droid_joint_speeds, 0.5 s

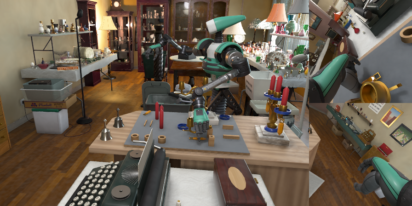R joints 65 69 -43 123 62 -72 39, 500 -232 320, 26 5 -97, 95 17 26, 40, tips 15 19 124, 24 74 125, 6 74 126, -10 40 65, -21 39 60. L joints 77 80 -98 68 54 -61 78, 410 711 53, -10 6 -99, -27 -96 -3, 50, tips 15 -2 125, 15 -91 126, 6 -44 75, -10 -40 67, -22 -39 60. Torso joints 348. Base. Camera 836 1779 609, -17 -93 -32, -98 18 0

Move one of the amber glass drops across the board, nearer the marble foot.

[0.00, 0.00, 0.00, 0.00, 0.00, 0.00, 0.00, 0.58, 0.000, 0.000, 0.000, 0.000, 0.000, 0.000, 0.000, 0.000, 0.000, 0.000, 0.000, 0.000, 0.000, 0.000, 0.000, -0.08, -0.07, -0.02, -0.08, 0.00, 0.07, 0.05, 0.47, 0.000, 0.000, 0.000, 0.000, 0.000, 0.000, 0.000, 0.000, 0.000, 0.000, 0.000, 0.000, 0.000, 0.000, 0.000, 0.000, 0.000, 0.000, 0.000]
